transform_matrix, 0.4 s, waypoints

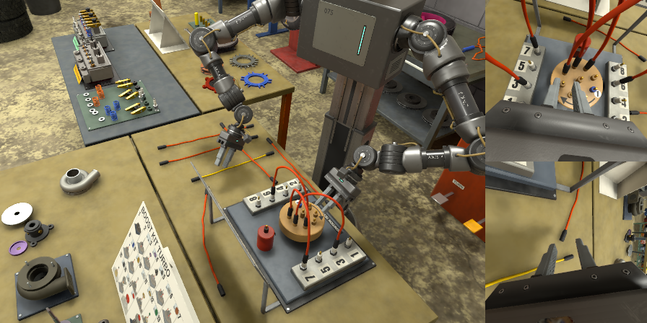R 531 -182 918, 66 9 -75, 75 -8 65, 37. L 480 246 979, 65 -21 -74, -32 -95 -1, 24. Base. Camera 1221 587 1876, -53 -51 -68, -70 71 2
right matrix: 0.002 0.754 0.656 0.531 0.992 -0.085 0.095 -0.182 0.127 0.651 -0.748 0.918; gripper: 0.037
left matrix: 0.694 -0.319 0.645 0.480 -0.244 -0.948 -0.206 0.246 0.677 -0.014 -0.736 0.979; gripper: 0.024
base: 0.000 0.000 0.000

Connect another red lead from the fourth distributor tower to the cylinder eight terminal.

right matrix: -0.239 0.707 0.666 0.563 0.938 0.345 -0.030 -0.269 -0.251 0.617 -0.746 0.904; gripper: 0.056
left matrix: 0.694 -0.319 0.645 0.480 -0.244 -0.948 -0.206 0.247 0.677 -0.014 -0.736 0.979
